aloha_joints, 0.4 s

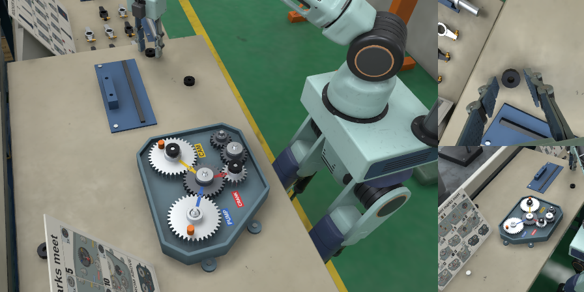R joints 41 62 -28 68 29 57 -115, 383 -514 27, -1 1 -100, -69 72 1, 48. Torso joints 405. Base. Camera 605 551 828, -27 -60 -75, -94 34 7
[0.709, 1.078, -0.483, 1.186, 0.505, 1.003, -2.013, 0.35, 0.405, 0.000, 0.000, 0.000]

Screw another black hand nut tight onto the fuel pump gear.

[0.710, 1.082, -0.480, 1.189, 0.508, 0.994, -2.010, 0.35, 0.405, 0.000, 0.000, 0.000]
